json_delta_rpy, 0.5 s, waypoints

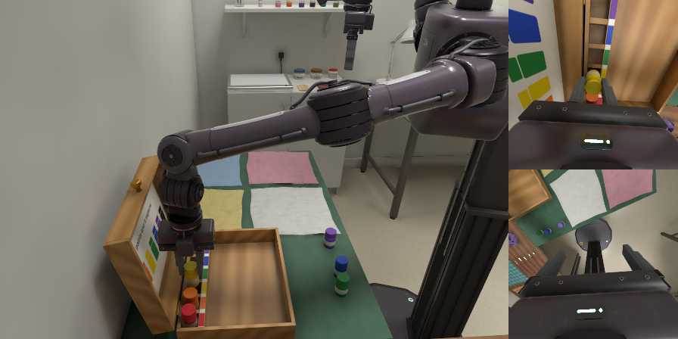R 308 -20 467, 0 0 -100, 0 -100 0, 110. L 586 457 104, 0 -1 -100, -95 -30 0, 29. Base. Camera 312 969 681, 22 -84 -50, -97 -25 1

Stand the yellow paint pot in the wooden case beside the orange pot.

{"right": {"position": {"x": -0.5, "y": 0.0, "z": 0.1}}, "left": {"position": {"x": -0.8, "y": 0.6, "z": -6.4}, "rotation": {"roll": 0.1, "pitch": -0.1, "yaw": 0.1}, "grip": 0.22}, "base": {"forward": 0.0, "left": -0.2, "turn_left": 0.0}}
